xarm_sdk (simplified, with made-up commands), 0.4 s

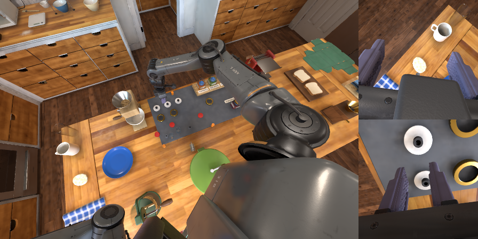R 549 -342 1017, -1 0 -100, -83 55 1, 32. L 613 440 1362, 71 0 -70, 0 -100 0, 94. Base. Head -54 69. Camera 192 -46 1768, 21 -30 -93, -81 -58 0
right.set_servo_cartesian([549.0, -341.9, 1016.8, 179.6, -0.2, -123.5])
right.set_gripper_position(293)
left.set_servo_cartesian([612.6, 440.2, 1361.6, -179.9, -45.2, 0.1])
left.set_gripper_position(850)
base.move(0.0, 0.0, 0.0)
head.move(-54.5, 68.7)

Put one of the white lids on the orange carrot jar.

right.set_servo_cartesian([578.0, -287.6, 991.6, 179.8, -0.1, -123.5])
left.set_servo_cartesian([612.7, 440.5, 1361.7, -179.9, -45.2, 0.1])
base.move(-0.1, -0.1, 0.0)
head.move(-54.3, 68.7)
